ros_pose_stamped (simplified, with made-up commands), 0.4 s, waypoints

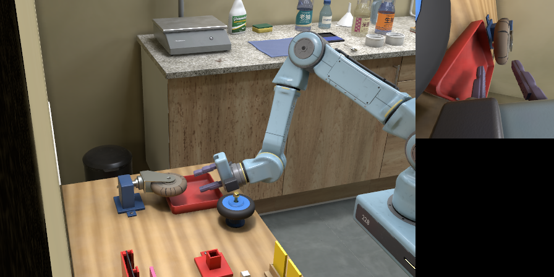R 535 -310 47, 93 -17 -31, 31 -4 95, 44. Base. Camera 904 829 795, -28 -85 -45, -95 31 2
pose: {position: {x: 0.5352, y: -0.3104, z: 0.0471}, orientation: {x: 0.619, y: 0.523, z: 0.372, w: 0.454}}
gripper: {position: 0.0438}
base: {forward: 0.0000, left: 0.0000, turn_left: 0.000}

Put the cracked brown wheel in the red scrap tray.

pose: {position: {x: 0.5778, y: -0.3151, z: 0.0537}, orientation: {x: 0.619, y: 0.523, z: 0.372, w: 0.454}}
